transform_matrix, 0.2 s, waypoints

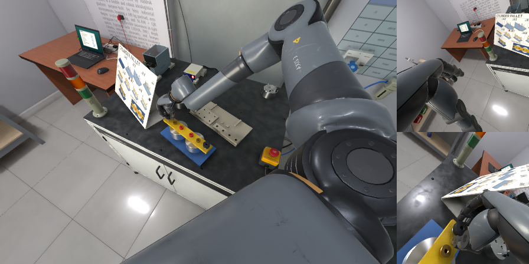R 618 -139 123, -1 -1 -100, 87 49 -1, 31, tips 17 21 124, 25 69 125, 6 69 125, -13 40 66. L 429 392 552, 0 0 -100, -100 0 0, 96, tips 17 13 122, 29 -106 123, 6 -107 125, -18 -107 121. Base. Head -28 54. Camera 114 -35 668, 51 -28 -81, -48 -88 0
right matrix: -0.490 0.871 -0.010 0.618 0.871 0.490 -0.008 -0.139 -0.002 -0.013 -1.000 0.123; gripper: 0.031; thumb: 0.017 0.021 0.124; index: 0.025 0.069 0.125; middle: 0.006 0.069 0.125; ring: -0.013 0.040 0.066
left matrix: 0.000 -1.000 0.000 0.429 -1.000 0.000 0.000 0.392 0.000 0.000 -1.000 0.552; gripper: 0.096; thumb: 0.017 0.013 0.122; index: 0.029 -0.106 0.123; middle: 0.006 -0.107 0.125; ring: -0.018 -0.107 0.121
base: 0.000 0.000 0.000
head: -0.495 0.947

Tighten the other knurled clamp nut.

right matrix: -0.490 0.871 -0.010 0.617 0.871 0.490 -0.008 -0.138 -0.002 -0.013 -1.000 0.122; gripper: 0.022; thumb: 0.017 0.026 0.124; index: 0.024 0.062 0.125; middle: 0.006 0.064 0.125; ring: -0.013 0.040 0.067
left matrix: 0.000 -1.000 0.000 0.429 -1.000 0.000 0.000 0.392 0.000 0.000 -1.000 0.553
